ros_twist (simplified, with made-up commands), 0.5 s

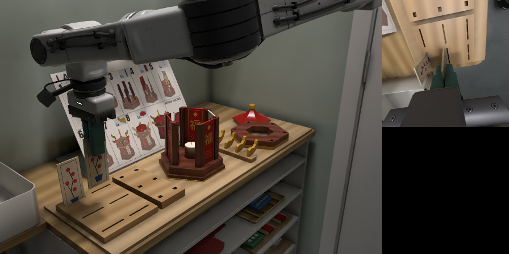R 746 353 170, 1 -1 -100, -100 -1 -1, 6. Base. Camera 91 784 527, 62 -69 -38, -75 -66 -1

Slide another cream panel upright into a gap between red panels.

twist: {linear: {x: 0.042, y: -0.236, z: 0.120}, angular: {x: -0.11, y: 0.00, z: -0.01}}
gripper: {position: 0.000}
cmd_vel: {linear: {x: 0.000, y: 0.000}, angular: {z: 0.000}}
